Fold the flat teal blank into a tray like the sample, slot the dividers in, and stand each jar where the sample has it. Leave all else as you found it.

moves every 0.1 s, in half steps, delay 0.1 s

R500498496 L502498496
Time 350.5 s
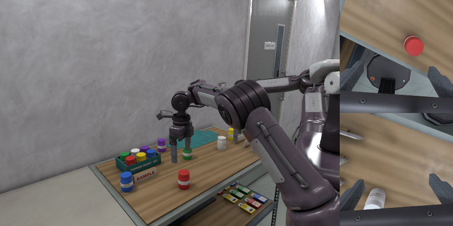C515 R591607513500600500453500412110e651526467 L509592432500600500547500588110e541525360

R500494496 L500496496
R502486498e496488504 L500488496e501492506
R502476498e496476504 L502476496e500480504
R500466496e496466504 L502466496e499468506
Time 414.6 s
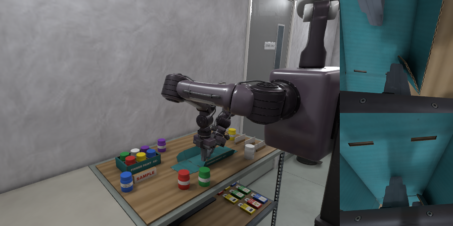C515 R549633509454581464562501422000e651549529 L544628489499600500563500423000e505526436

L509500495
hold
hold
L496466498
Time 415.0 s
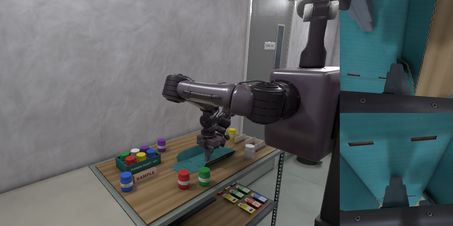C515 R549633509454581464562501422000e651549529 L545628489500600500563500423000e506526436

L496432500
L492434503
L479458508
L446480528e502482498
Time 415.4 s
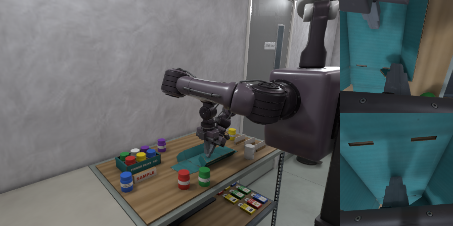C515 R549633509454581464562501422000e651549529 L544617489500600500563500422000e505521434

L414494548
L401498557
L399500557
L401500557
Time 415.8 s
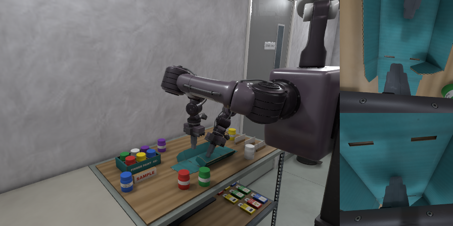C515 R549633509454581464562501422000e651548529 L523615501500600500563500422000e506519435

L405502553
L430514532
L458532511
L478554497e505524511
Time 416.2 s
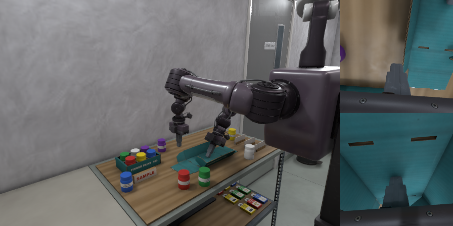C515 R549633509454581464562501422000e651548529 L508618509500600500563500422000e509522440

L487566488
L497550471
L505524454
L521506444
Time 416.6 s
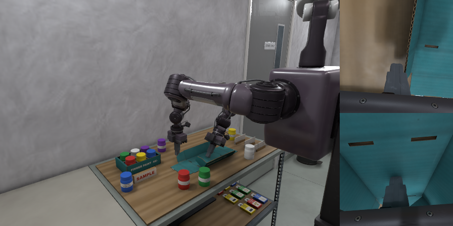C515 R549633509454581464562501422000e651548529 L507628505500600500563500423000e508526439

L533502439
L546502451
L556502470
L563502493e508500515
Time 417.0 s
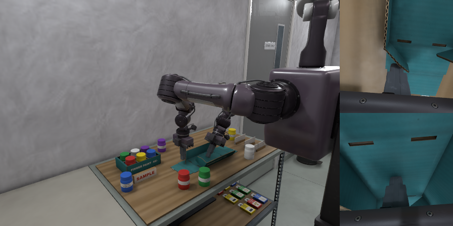C515 R549633509454582464562501422000e651548529 L518628494500600500563501423000e501526430

L561500513e520500533
L550500534e531502546
L537500549
L518500556
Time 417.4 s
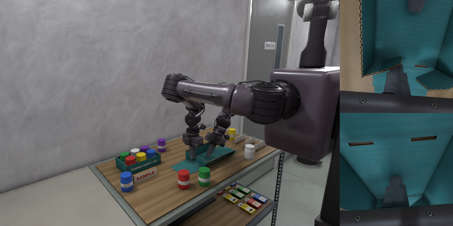C515 R549633509454581464562501422000e651549529 L529628500499600500563500423000e507526438

L502502553
L496500532
hold
hold
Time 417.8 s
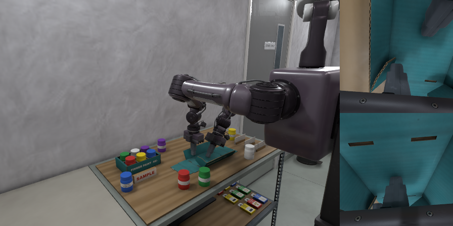C515 R549633509454581464562501422000e651549529 L529628508500600500563500423000e511527443

hold
hold
hold
L514480487510500487500
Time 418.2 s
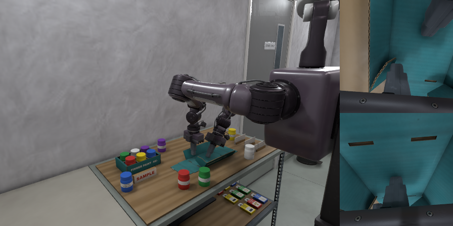C515 R549633509454581464562501422000e651548529 L529628508500600500563500423000e511527443

L531462477517500478500
L536472466514500484500
R501520492 L537500462
R503490492 L527538475
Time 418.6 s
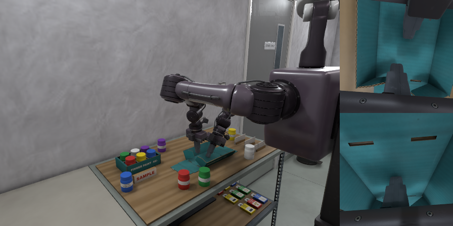C515 R549633509454582465562501422000e651548529 L537624501510599509563500422000e503526432

R503450494500500496500e501470506 L514562487
R498408504505500495500e495446509 L505560493
R504400515512500487500e485434506 L505542495
R509434545519498476500 L505522495
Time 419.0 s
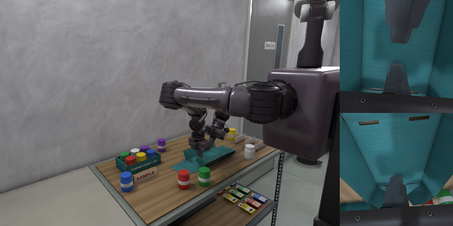C515 R549618510459585468562500422000e651539531 L538634500510599509563500423000e504532434

R511478582526498467500
R510500602528500463500
R512500604529500461500
R514498602529498461500
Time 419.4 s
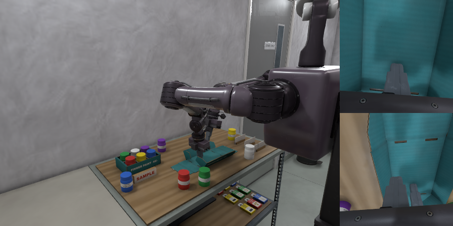C515 R551615527480597484563500422000e639530529 L538634500510599509563501423000e504532434

R513500596528498465500e397472450 L505520495
R510512570519500478500e426486459
R507528543509500493500e464508480
R509554523
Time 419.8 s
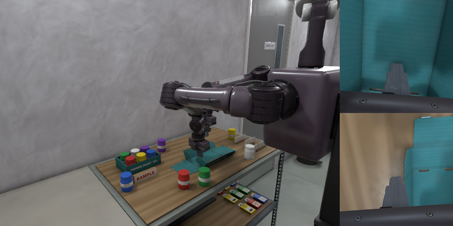C515 R553616544501600500563499422000e620524520 L538634500510599509563501423000e504532434

R517568510
R529550495
R542522483
R552506468
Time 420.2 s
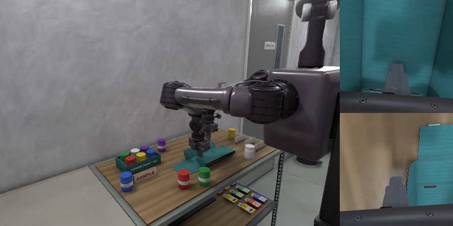C515 R558627546500600500563500423000e621529521 L538634500510599509563501423000e504532434

R552502454
R537502440
R518500436
R493500437e490496497
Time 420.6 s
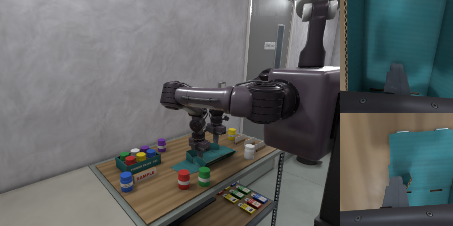C515 R567628533500600501563501423000e634528527 L538634500510599509563501423000e504532434

R472500442
R455500456
R445500471
R441500491
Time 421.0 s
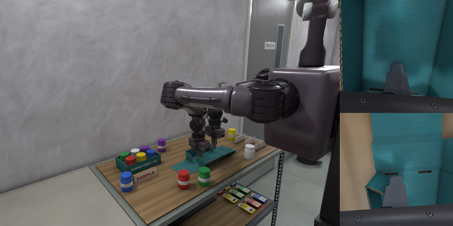C515 R560628524500600501563500423000e629528525 L538634500510599509563501423000e504532434

R447500506
R469500508
hold
hold
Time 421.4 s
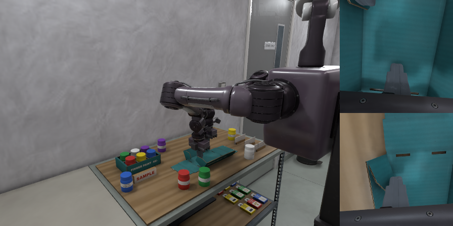C515 R550628524501600500563500423000e619530520 L538634500510599509563501423000e504532434

hold
R502500502
hold
hold
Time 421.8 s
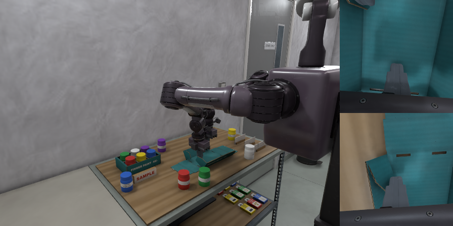C515 R550628525500600500563500423000e619530520 L538634500510599509563501423000e504532434

hold
R502462500
R502430500
R508434497
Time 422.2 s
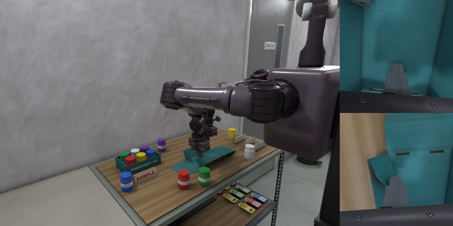C515 R550620525500600501563500423000e620526520 L538634500510599509563501423000e504532434

R519458488e517468506
R552478472e539460515
R584492453e569470528
R601498443e581488532
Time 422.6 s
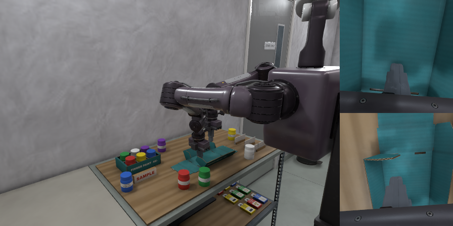C515 R561615518500600501563500423000e630518524 L538634500510599509563501423000e504532434

R601498441e576496525
R599498441e570496518
R593502444
R568514466
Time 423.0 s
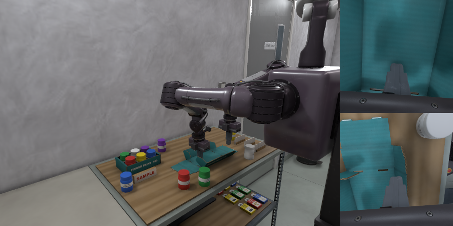C515 R583614506500600501563501423000e647517529 L538634500510599509563501423000e504532434

R542532487
R520554500
R511566509
R501548528
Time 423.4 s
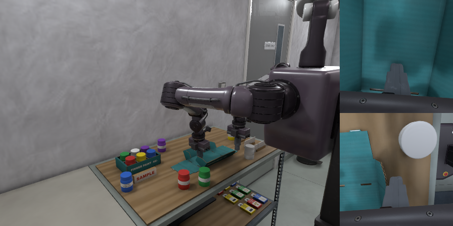C515 R589625505500600500563500423000e650523530 L538634500510599509563501423000e504532434

R493524545
R478508554e490498499
R465502556e472494495
R450500547
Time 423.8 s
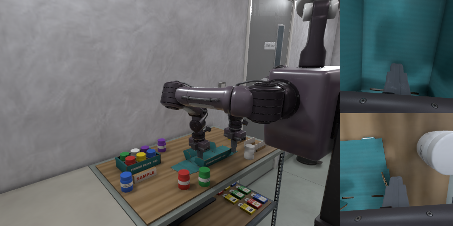C515 R584628516500600500564500423000e648524530 L538634500510599509563501423000e504532434

R440500529
R437498507
R439498485
R450500464
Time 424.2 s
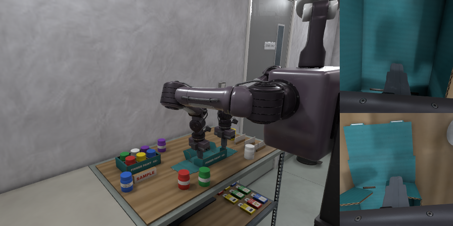C515 R573628519500600500563500423000e639525529 L538634500510599509563501423000e504532434

R462500449
R480500443
R498500447
R504500468
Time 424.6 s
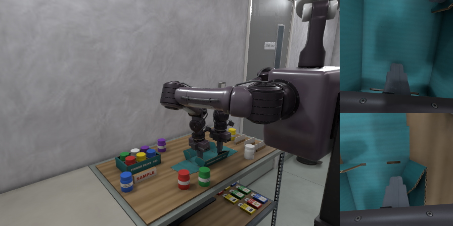C515 R566628508500600500563500423000e630527526 L538634500510599509563501423000e504532434

R503500488
hold
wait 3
R502500502
R504502504
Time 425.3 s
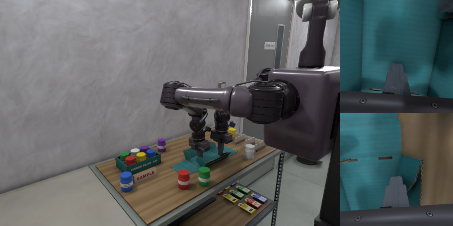C515 R566628506500600500563500423000e630527525 L538634500510599509563501423000e504532434

hold
hold
hold
R502464500e502472498
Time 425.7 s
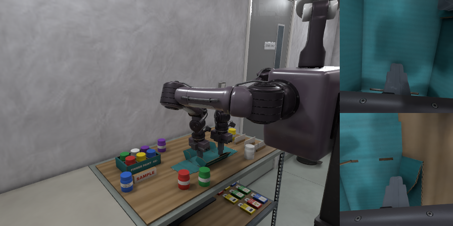C515 R566628506500600500563500423000e630527526 L538634500510599509563501423000e504532434

R502430502500496500500e508458499
R503434506500478500500e512460499
R511458513498458500500 L505514495498500500540
R522480533498442500500 L503480492494500503540
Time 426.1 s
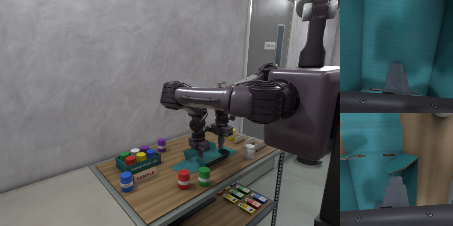C515 R567617507500600500572500430000e633519526 L538634500510599509563501423000e504532434

R530494550500432500500 L501442492491500509540e511462513
R538498553500428500500 L497412494495500507540e504444500
R540496551500428500500 L492412485498500504540
R538498551500428500500 L473438471500500500540
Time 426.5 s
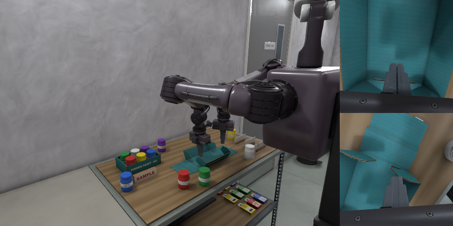C515 R574615518501600500597499474000e641514527 L537622499505600505563500423015e504522433

R534500552500428502500e526480501 L458468463500500500540
R532500552500428500500 L454490464498500500540
R534500554502426500500e524494503 L463498472500500500540
R538504555500426500500e529510507 L482502482500500500540
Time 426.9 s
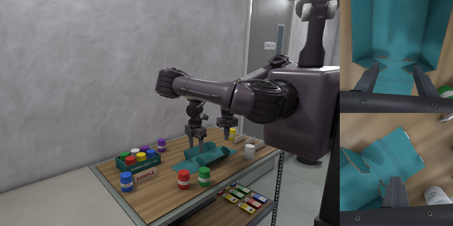C515 R581615530501600500596499529000e648510528 L529615492505600504563500423072e499520424

R538508553500432500500e529522509 L497500494500500500530
R536522540500458500500e521526508
R531536526
R524536517e511528507
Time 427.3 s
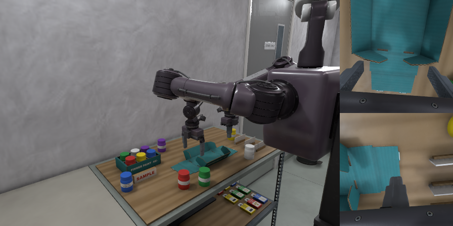C515 R588619540501600500577500563000e654515529 L528615491505600504563500423110e499520423

R519528512e511530507
R511514505e505522505
hold
hold
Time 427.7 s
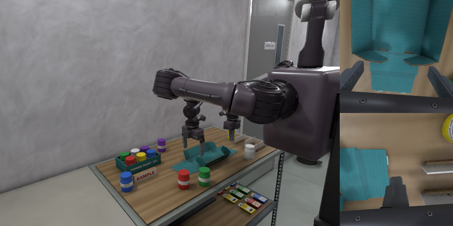C515 R592624543501600500577500563000e656519530 L528615491505600504563500423110e499520423

hold
hold
L502498496
R500498496
hold
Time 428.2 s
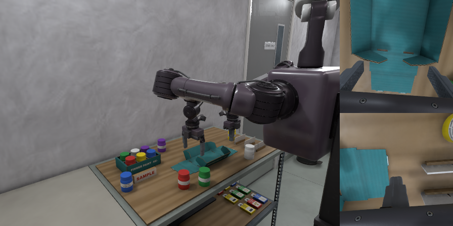C515 R591624543501600500578500563000e656519530 L528615491505600504563500423110e499520423

R500498496
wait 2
R505500495500502500500 L500508500500502500500
R507500493500504500500 L500516504500504500500
R505500493 L500520502500504500500
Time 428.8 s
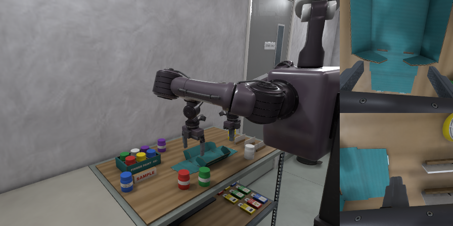C515 R592624542501600500578500562000e657519530 L528616491505600504562500422110e499521424

L500520498
L500520496
L500518498500500500488
L502514498
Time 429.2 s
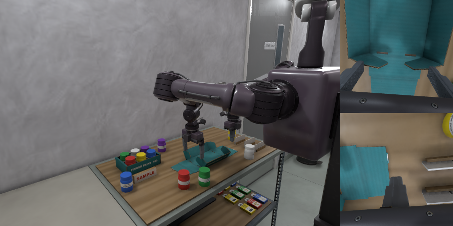C515 R592624542501600500579500562000e657519530 L528620491505600504561500421110e499523424

L502518496500500500477
L502520496
L502522496500500500465
L500522496
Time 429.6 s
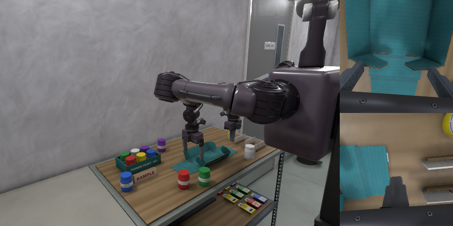C515 R592624541501600500579500562000e656519530 L528621492506600504561500421095e499523425

L500522496500500500476
L500520496
L500518496498500500495
L501520494
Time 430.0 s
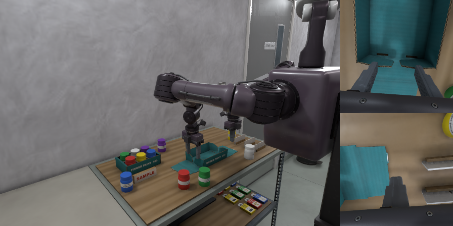C515 R592624541501600500579500562000e657519530 L528622492505600505561501421057e499524425

L500518496
hold
R500500500
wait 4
R500500502
hold
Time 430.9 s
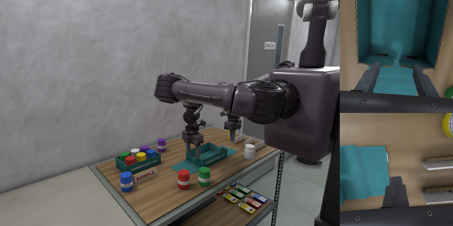C515 R592624542501600500579500562000e656519530 L528622492505600505561501421057e499524425

hold
hold
R498528498
R496554498500500502500
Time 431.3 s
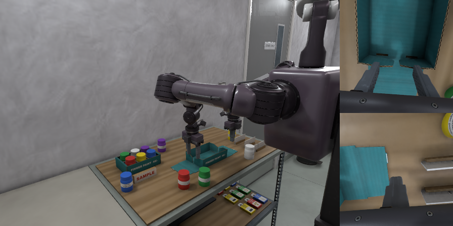C515 R592626542500600500579500562000e656520531 L528622492505600505561501421057e499524425

R496556498
R494542497
R491522495
R489508491
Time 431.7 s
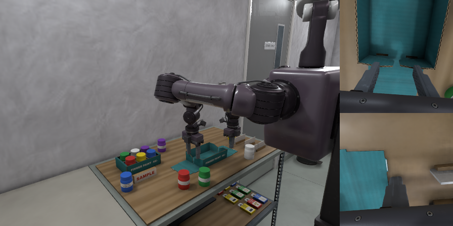C515 R591635541500600500579500562000e653525531 L528622492505600505561501421057e499524425

R489504489
R487502488
R489496491
R491488491
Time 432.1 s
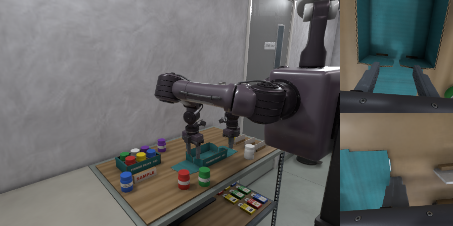C515 R590635541500600501579499561000e652526531 L528622492505600505561501421057e499524425

R489478491
R487470490
R485464488
R483458488
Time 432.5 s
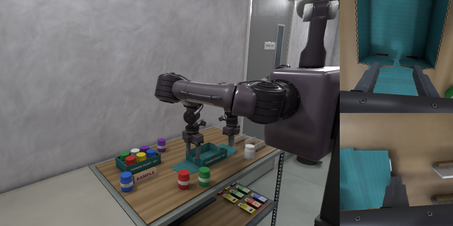C515 R590629540501600501579499562000e653523531 L528622492505600505561501421057e499524425

R480454486
R478454481
R472454479
R474462481
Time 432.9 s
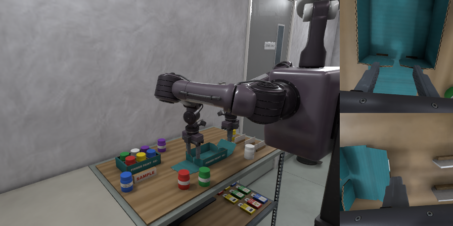C515 R586620537500600500579500562000e652518530 L528622492505600505561501421057e499524425

R501496508e498490498
R528532537e514512504
R529556548e509526505 L501518494498500500500
R520568539e493534505 Le503502506
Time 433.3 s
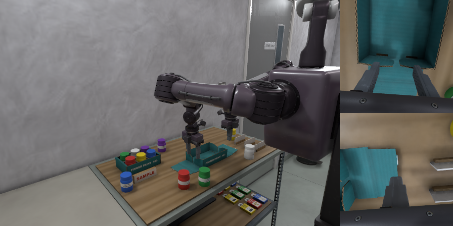C515 R589625542500600500579500562000e653520530 L528622492505600505561501421057e499524425

R501556524
R491540511
R483520494
R480498486502500500514
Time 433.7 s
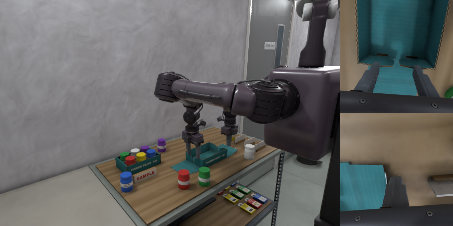C515 R588634545500600500579500562000e650525531 L528622492505600505561501421057e499523425

R483464488
R482436486500498502528
R471426476
R458434467498500500526
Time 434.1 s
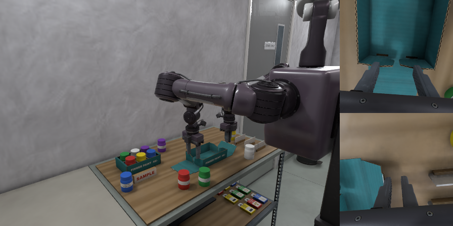C515 R586625544500600501579500562023e650522530 L528622492505600505562501421057e499523425

R454446462
R452458462500500500513
R456470465
R460482467500500502500
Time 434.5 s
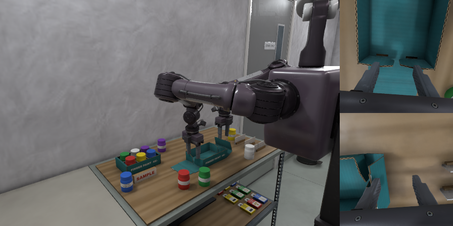C515 R576614536500600500579500562054e645517529 L528622492506600505562501421057e499523425

R458498465493500509500
R456512465484500520500
R460526467474500533500e535536512
R467534472469500539503
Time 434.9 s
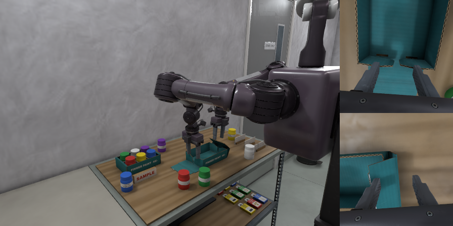C515 R566616528486598489577518561054e645520529 L528622492506600506561501421057e499524425

R482524484479500526500
hold
R498502498500498502500
hold
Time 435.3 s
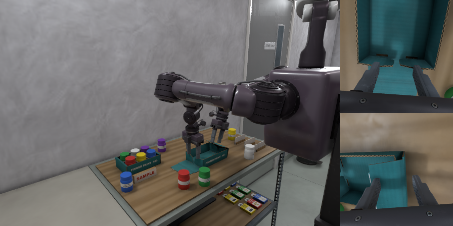C515 R563619526474595480574533558057e650525531 L528622492505600505561501421057e499524425

R500502500500500500500
hold
hold
hold
R493510493493500509489
